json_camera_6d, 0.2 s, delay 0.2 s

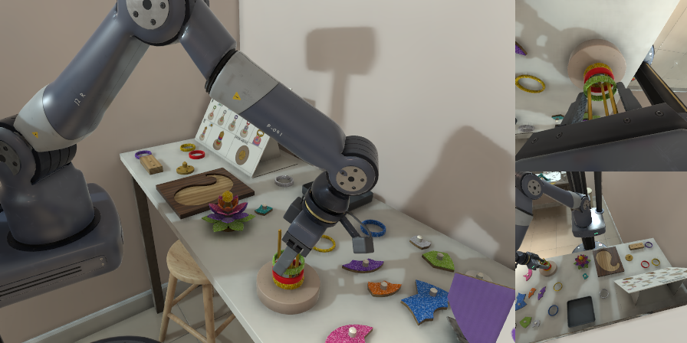R 57 155 616, -36 73 58, -50 37 -78, 58. Base. Camera 1286, 0 -90 -44
{"arm": {"position": [0.057, 0.155, 0.616], "rotation": [0.789, 0.569, -0.232, -0.499, 0.372, -0.783], "gripper": 0.058}, "base": [0.000, 0.000, 0.000]}

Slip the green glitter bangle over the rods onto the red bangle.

{"arm": {"position": [0.057, 0.163, 0.620], "rotation": [0.790, 0.568, -0.229, -0.498, 0.378, -0.780], "gripper": 0.052}, "base": [0.000, 0.000, 0.000]}
